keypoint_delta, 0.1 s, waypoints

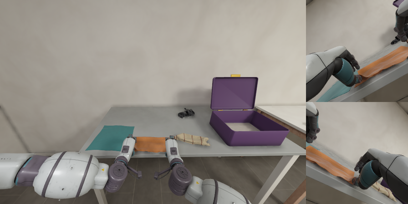R 100 551 531, 3 68 74, 3 -74 68, 26, tips 22 35 153, 30 81 154, 6 82 154. L -127 549 539, 3 68 73, -3 73 -68, 24, tips 21 -36 153, 30 -80 155, 6 -80 154. Base. Head 0 24. Camera 1389, 0 41 91, 100 0 0

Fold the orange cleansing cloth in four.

R499500482500505495500494505t500497500i500503500m500503500 L499500482500507493501493506t500505500i500495500m500495500 B500501500 E497503
